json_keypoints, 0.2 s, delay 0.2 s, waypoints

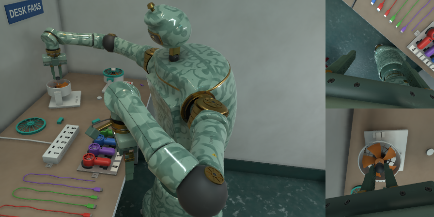R 553 -550 147, 0 0 -100, -100 -8 0, 21. L 369 235 205, 0 0 -100, 0 -100 0, 110. Base. Camera 478 758 707, -33 -79 -51, -94 35 7
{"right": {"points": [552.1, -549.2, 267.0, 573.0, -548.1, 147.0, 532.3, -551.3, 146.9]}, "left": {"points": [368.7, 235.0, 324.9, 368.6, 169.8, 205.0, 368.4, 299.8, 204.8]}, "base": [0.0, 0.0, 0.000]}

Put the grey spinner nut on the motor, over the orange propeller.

{"right": {"points": [553.3, -546.4, 242.6, 569.6, -545.6, 122.7, 537.8, -548.1, 122.6]}, "left": {"points": [368.6, 234.9, 324.7, 368.7, 169.8, 204.8, 368.4, 299.8, 204.6]}, "base": [0.4, 0.9, 0.000]}
